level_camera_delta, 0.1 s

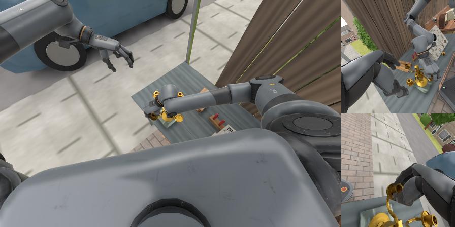R -102 627 267, 3 100 2, -100 4 -5, 19, tips 15 29 123, 25 64 124, 6 64 124, -13 41 58. L -222 388 409, 24 95 -21, -96 20 -19, 67, tips 17 -5 124, 27 -88 125, 6 -88 125, -13 -41 67. Base. Head -11 66. Camera 834, 0 91 41, 100 0 0

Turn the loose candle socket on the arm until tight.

R501499498501537501485t506525492i499487496m500487495r500501499 L501500499500500500501t500500500i500500500m500500500r500500500
